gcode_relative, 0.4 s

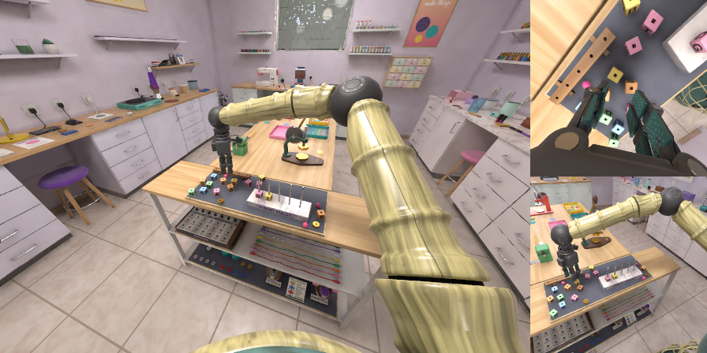R 856 12 125, -1 0 -100, -100 7 1, 40. Base. Head -12 36. Camera 136 -18 577, 79 -17 -59, -21 -98 0

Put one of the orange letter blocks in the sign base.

G91 G1 X25.8 Y26.1 Z-32.3 A-0.1 B0.2 C6.3 S40.4
